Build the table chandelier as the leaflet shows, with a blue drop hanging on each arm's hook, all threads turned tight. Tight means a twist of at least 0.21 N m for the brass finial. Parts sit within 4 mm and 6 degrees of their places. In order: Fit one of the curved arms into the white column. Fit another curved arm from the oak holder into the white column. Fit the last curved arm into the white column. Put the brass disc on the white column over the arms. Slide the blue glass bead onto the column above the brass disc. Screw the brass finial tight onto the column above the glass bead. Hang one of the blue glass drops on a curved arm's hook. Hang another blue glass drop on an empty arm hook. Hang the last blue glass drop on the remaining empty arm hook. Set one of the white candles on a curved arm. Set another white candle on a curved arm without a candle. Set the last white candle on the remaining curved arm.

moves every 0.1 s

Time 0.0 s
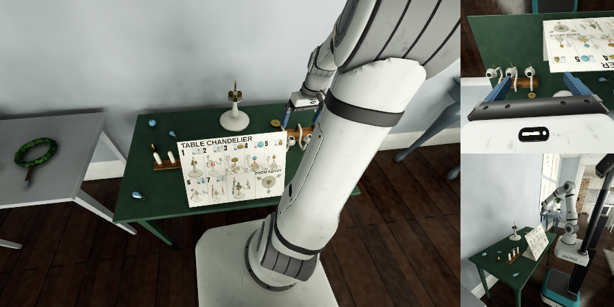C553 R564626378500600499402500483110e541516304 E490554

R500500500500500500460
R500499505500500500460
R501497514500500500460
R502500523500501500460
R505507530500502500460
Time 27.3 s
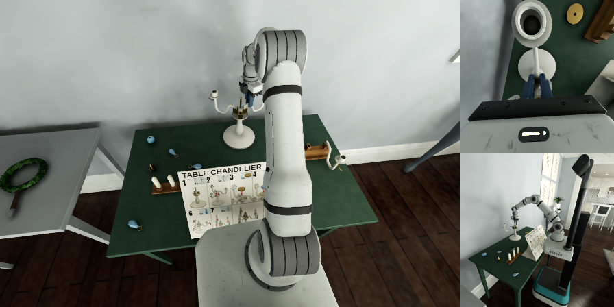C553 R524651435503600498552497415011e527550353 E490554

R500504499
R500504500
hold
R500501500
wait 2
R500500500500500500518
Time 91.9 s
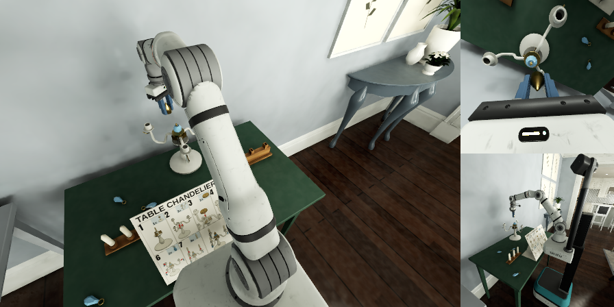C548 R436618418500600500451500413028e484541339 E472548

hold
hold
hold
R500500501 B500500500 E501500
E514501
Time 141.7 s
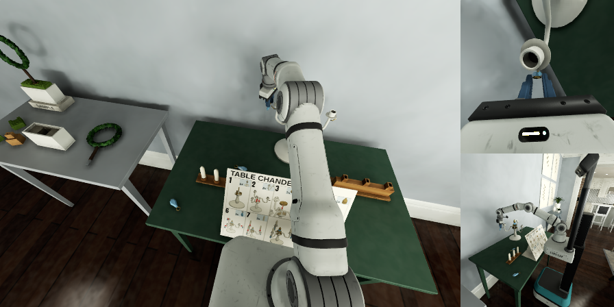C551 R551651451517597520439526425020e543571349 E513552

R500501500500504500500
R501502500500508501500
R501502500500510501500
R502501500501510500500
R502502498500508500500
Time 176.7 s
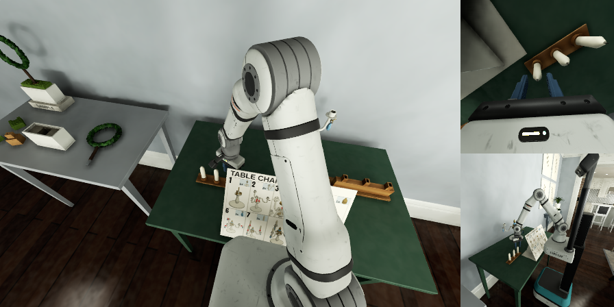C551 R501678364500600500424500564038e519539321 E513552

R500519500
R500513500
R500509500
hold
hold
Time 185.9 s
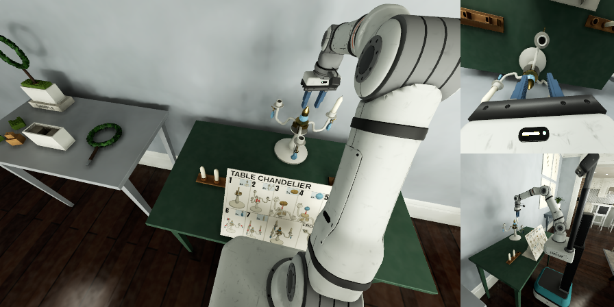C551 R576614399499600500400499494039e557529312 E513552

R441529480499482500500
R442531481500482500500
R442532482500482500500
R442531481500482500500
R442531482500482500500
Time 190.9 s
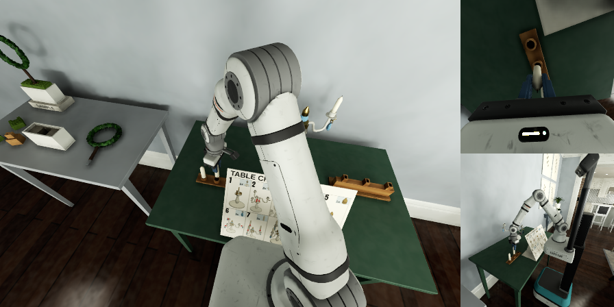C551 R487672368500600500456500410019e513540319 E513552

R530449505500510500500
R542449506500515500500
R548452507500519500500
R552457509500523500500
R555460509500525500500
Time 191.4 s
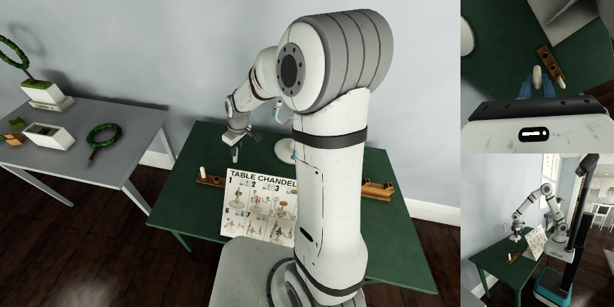C551 R509648372499600501431500428019e529526307 E513552

R557463509500527500500
R558464509500528500500
R559465509500529499500
R559466509500529499500
R560469509500529499500
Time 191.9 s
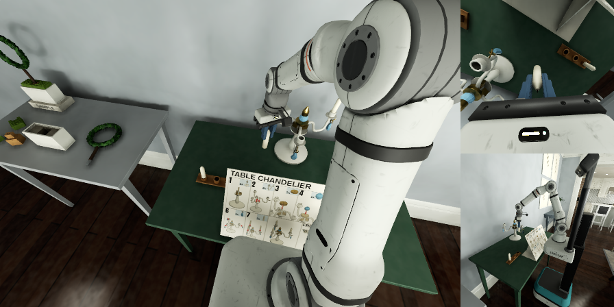C551 R535631376499600501406500465019e542520298 E513552

R561474510500528500500
R560480510500526500500
R555486510500523499500
R546492509500519499500
R537496508501514499500
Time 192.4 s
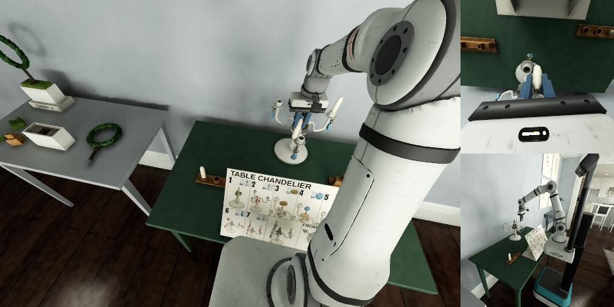C551 R565622381500600501400500510019e551520297 E513552

R525498505501509500500
R514499503500505500500
R507500501500503500500
R504500501500502499500
hold
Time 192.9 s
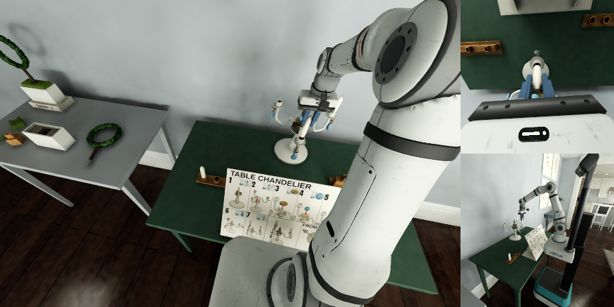C551 R571621382501600502402501517019e554521299 E513552

R501499500
hold
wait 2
R500500500
R500502500
R500503499500500501500
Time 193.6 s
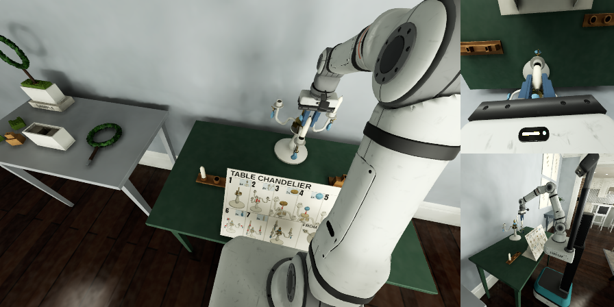C551 R572622382501600502402501517019e554521299 E513552

R500504499
R500505499
R500505499
R500505499
R500504500
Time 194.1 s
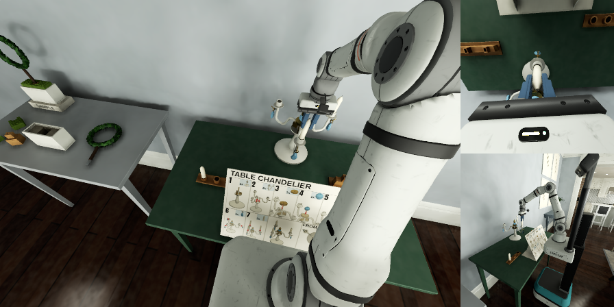C551 R572624381500600502402500517019e554521300 E513552

R500504500
R500505500
R500505500
R500506500
R500505500
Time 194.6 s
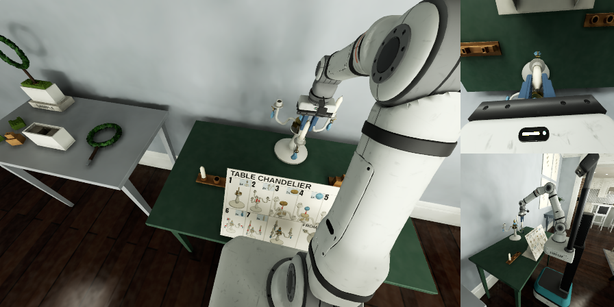C551 R572627382500600502402500517019e554522301 E513552

R500506500
R500505500
R500505500
R500504500
R500503500
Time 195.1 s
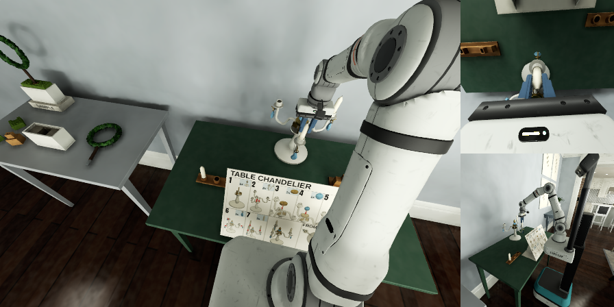C551 R572630382500600502402500517019e555523302 E513552

R500501500500500500517
hold
hold
hold
hold
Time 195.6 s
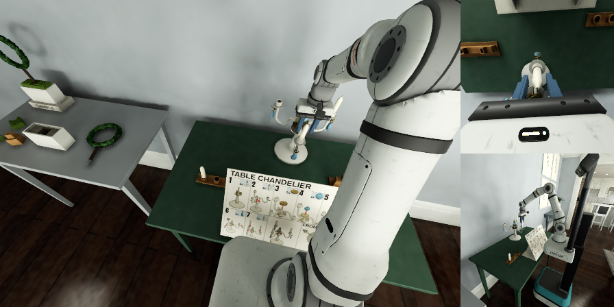C551 R572630382500600502402500517036e555523302 E513552

hold
hold
hold
R500490500
R500479500
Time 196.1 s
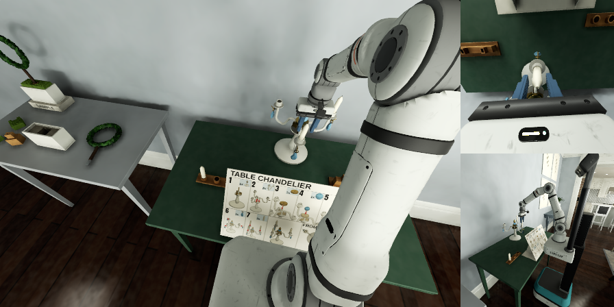C551 R572627382500600502402500517036e555523302 E513552

R500470500
R499468499500500500503
R496468499
R490470498500499500500
R474473496500496500500
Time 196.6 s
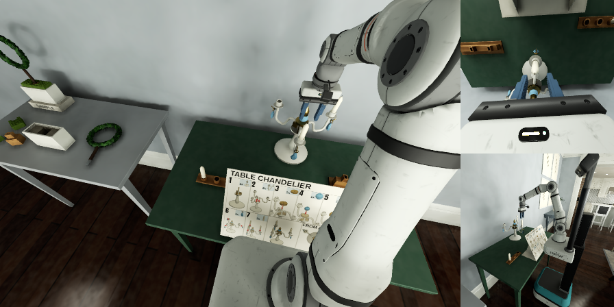C551 R569612381500600502401500517039e553519295 E513552

R457476495500494500500
R442484494500492500500
R435496493499491500500
R434511495499490501500
R435523497500490501500
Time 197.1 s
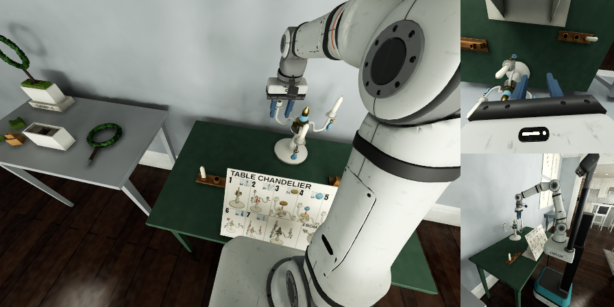C551 R539609379500600502400500501039e544517290 E513552

R438532498500490501500
R441538499500489500500
R443541500500489500500
R444543500500488501500
R444542499499487501500
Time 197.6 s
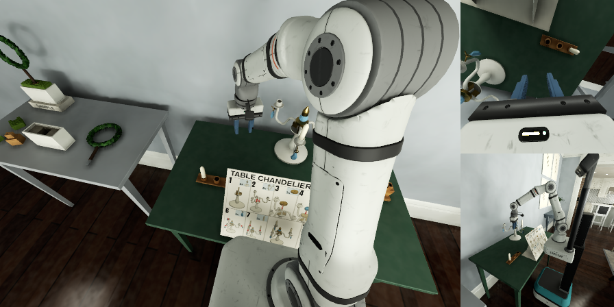C551 R510629378500600501402500482039e534521299 E513552

R444542500499486501500
R443542500500485500500
R444541500500484500500
R447538499500484500500
R451534500500485501500
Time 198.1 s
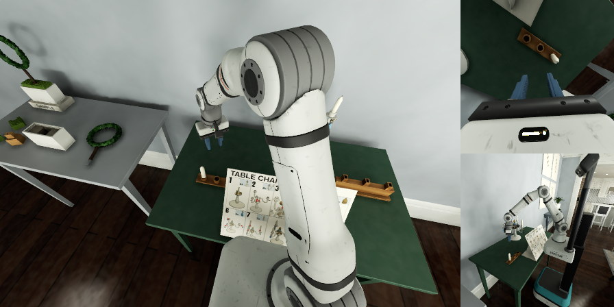C551 R483649378501600500410501457039e518532311 E513552

R459529500500487501500
R468523500500489501500
R478516500500492500500
R485510500500495500500
R492505500500497500500
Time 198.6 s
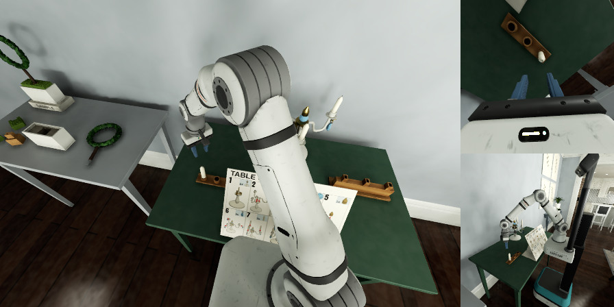C551 R469658377500600500417500444039e508540317 E513552

hold
hold
hold
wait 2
B493500500
B482500500
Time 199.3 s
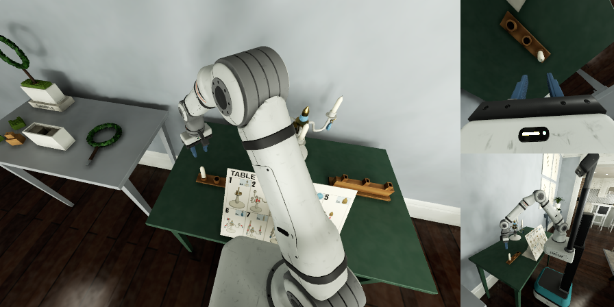C551 R469659377500600500418500443039e508540316 E513552

B470500500
B460500500
B451500499
B447500499
B446500499
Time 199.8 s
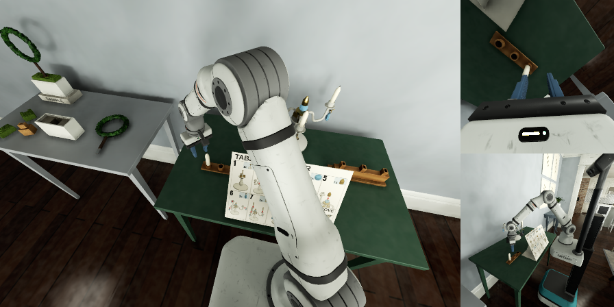C551 R469658378500600500418500443039e508540317 E513552

B450500499
B457500499
B467500499
B479500499
B491500501
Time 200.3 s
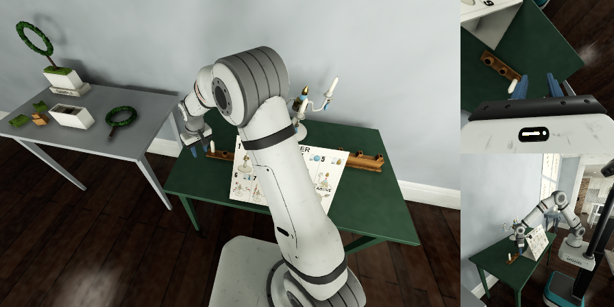C551 R469658378500600500418500443039e508540317 E513552

B498500511
B500500528
R499500498 B500500550
B501501569
R498500499 B502502585
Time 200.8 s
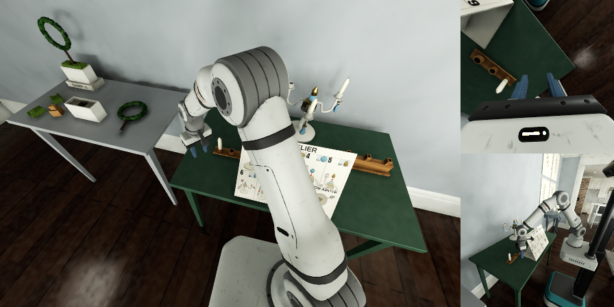C551 R469658377500600500418500443039e508540317 E513552

B503502595
R499499499 B503503601
B504505597
R499502501500499500500 B503505589
B502506573
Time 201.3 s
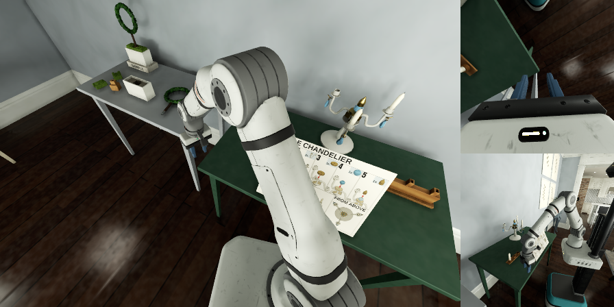C551 R469659377500600500418500443039e506540316 E513552

B501508553
R501501502 B501509531
R502500501500501500500 B503509510
R503499501 B511509491
B521509472
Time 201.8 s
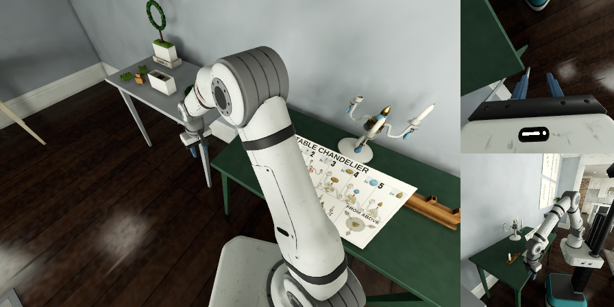C551 R469658378500600501418501443039e508540318 E513552

R501501503 B531507450
R502500502 B538506427
R502499501 B545503408
R502501501 B548501394
B551499387
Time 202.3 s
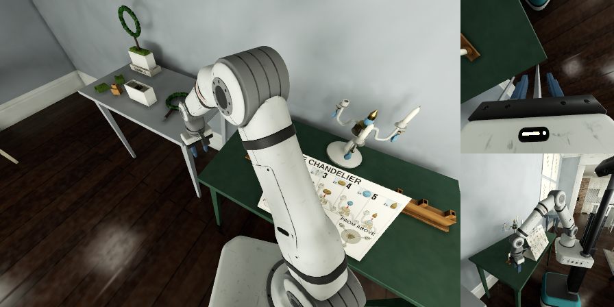C551 R470658378500600500418500443039e508540317 E513552

B550497387
R500500500 B547495393
B542493406
R500499500 B533491423
B525489448
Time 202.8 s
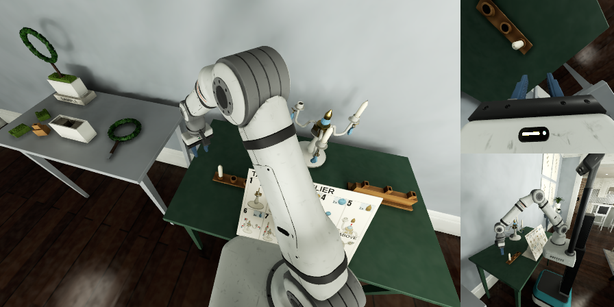C551 R470659378500600500418500443039e508540317 E513552

R499499498 B515486478
R498499497
R496499496
hold
hold
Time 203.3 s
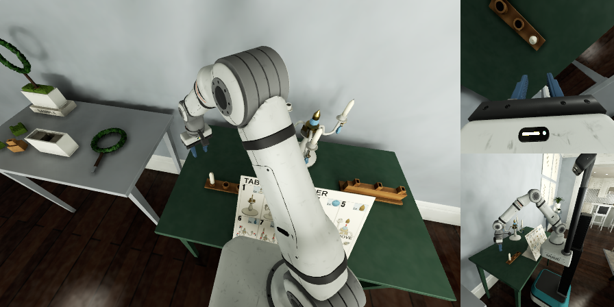C551 R469658378500600500418500443039e508540317 E513552

hold
hold
hold
hold
R501500500
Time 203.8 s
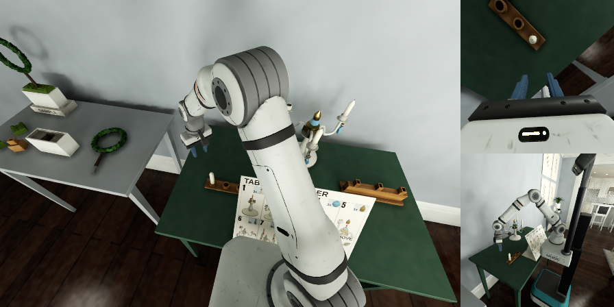C551 R469658378500600500418500443039e508540317 E513552

hold
R500500499 B500500500
R503501495
R509502488
R515504480
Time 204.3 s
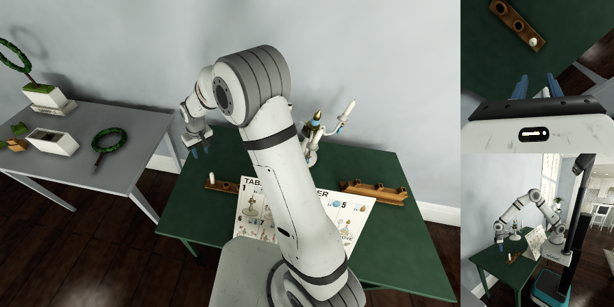C551 R471659375500600500418500443039e509539316 E513552

R519505474500499500500
R519507474
R516507477
R511507485
R506506492
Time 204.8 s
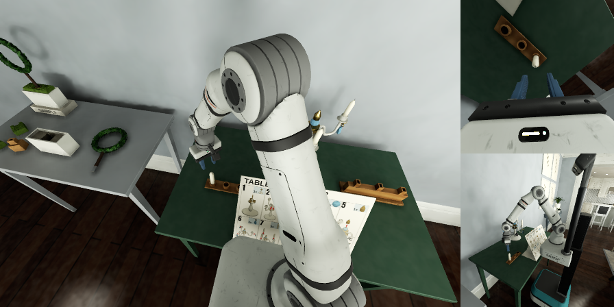C551 R479662365500600500418500443039e512534311 E513552

R503505496
R502503498
R501501499
hold
hold
R501507500
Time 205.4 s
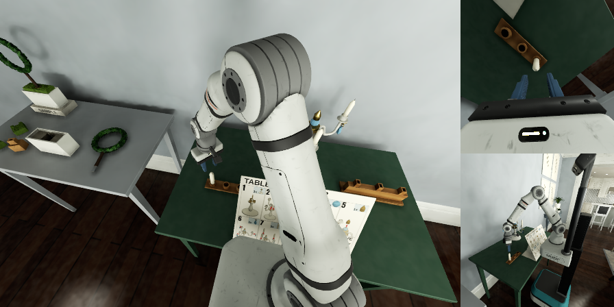C551 R480664363500600500418500442039e512534311 E513552

R502515500500499500500
R503525500
R502529500
R501530500
R500528500
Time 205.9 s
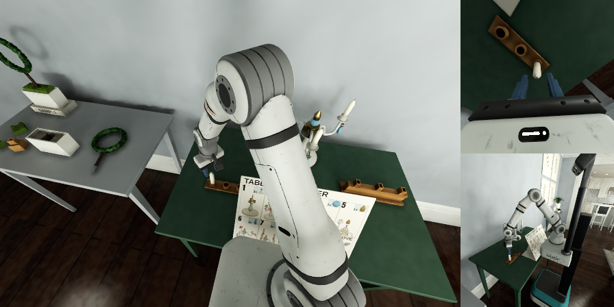C551 R481674363500600500419500442039e509540317 E513552

R500524500
R501519500
R500513500
R500509500
hold
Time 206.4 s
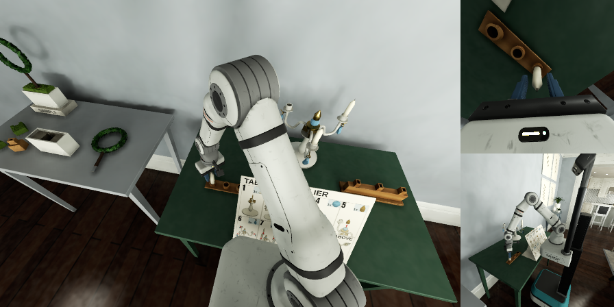C551 R481684363500600500419500442039e506546322 E513552

hold
hold
R500500500500500500477
hold
hold
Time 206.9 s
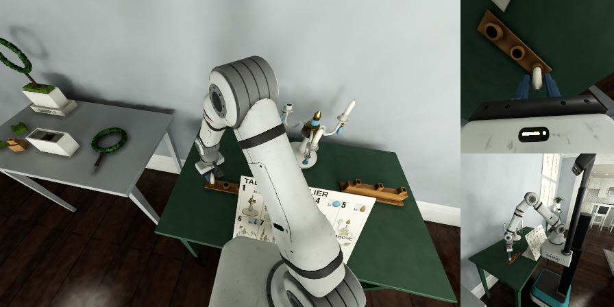C551 R481685363500600500419500442027e506546322 E513552

hold
hold
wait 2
R500500500500500501496
hold
hold
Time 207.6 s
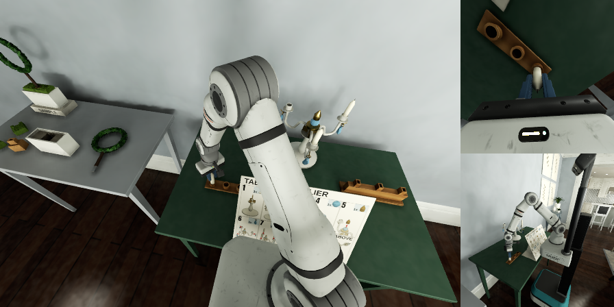C551 R481685363499600500419500442019e506546322 E513552

hold
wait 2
R500491500
R500481500
R502470501500501500500
R505465503500504499500
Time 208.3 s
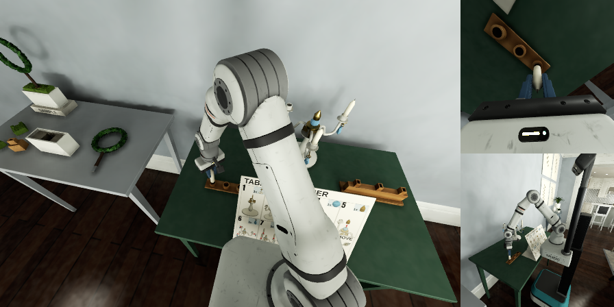C551 R481676364499600500418500443019e508542319 E513552

R514459511500508499500
R524455520499512499500
R534456528499513500500
R540460533500511500500
R544465535500508499500
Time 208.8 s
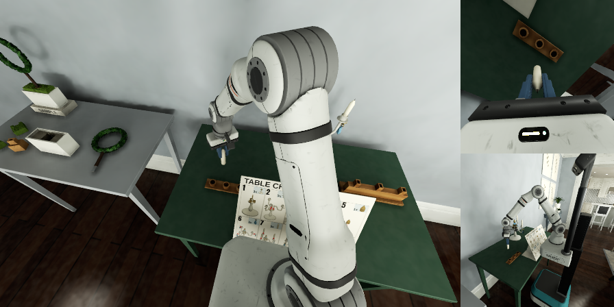C551 R496655376500600500409500459019e521532314 E513552

R546468537500506499500
R547471538500505499500
R547471539500505499500
R547471538500505499500
R547472538500506499500
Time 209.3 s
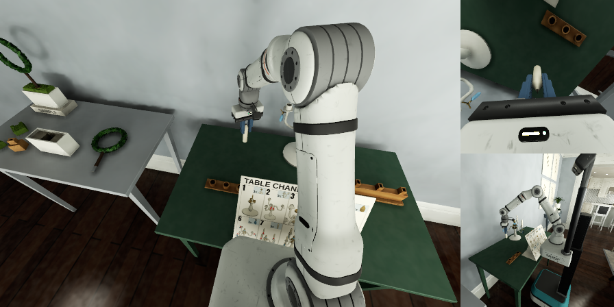C551 R519640395501600499406500467019e533532317 E513552

R547472538501508499500
R546471539501510499500
R546472539500512500500
R547475539500513500500
R549480540500515499500
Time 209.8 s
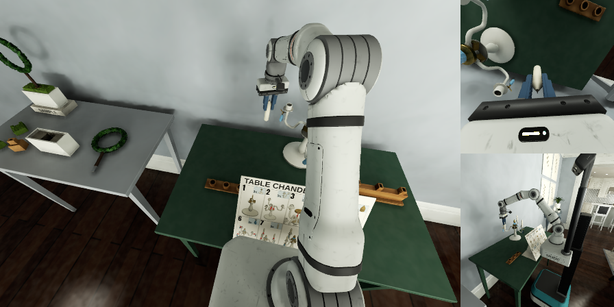C551 R541628413501600499401501484019e543538325 E513552

R550483539500516499500
R547487537500515499500
R543491533500514499500
R536495527500512499500
R528497521500510500500
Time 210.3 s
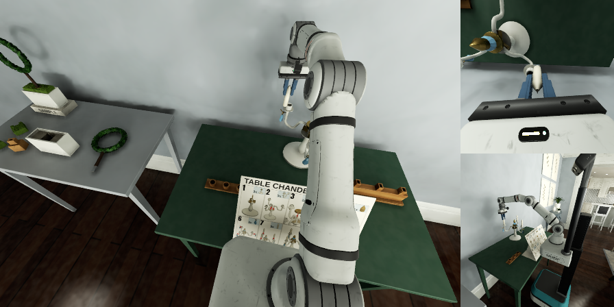C551 R565622431502600498401502511019e553554339 E513552

R519498514500507500500
R511499508500504500500
R506499504501502499500
R504499503
R502499502500501500500
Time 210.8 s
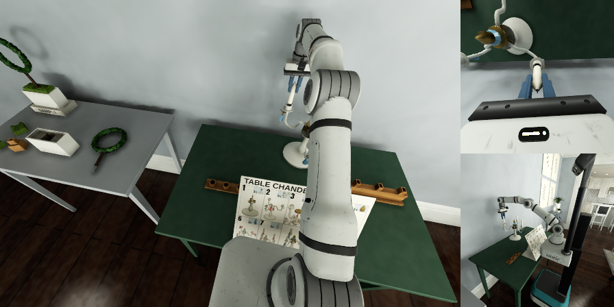C551 R569622435502600498401502516019e556561344 E513552

hold
R500500500
hold
hold
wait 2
R500501500
